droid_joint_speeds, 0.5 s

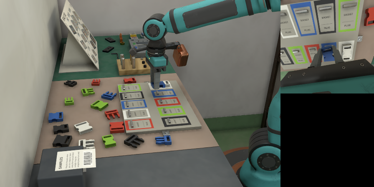R joints 31 -12 122 0 69 147, 450 -230 62, 1 0 -100, 4 -100 0, 33. Camera 756 857 614, -20 -86 -47, -97 23 -1

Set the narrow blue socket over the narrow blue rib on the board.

[0.03, 0.00, 0.06, 0.00, -0.06, 0.11, 0.79]
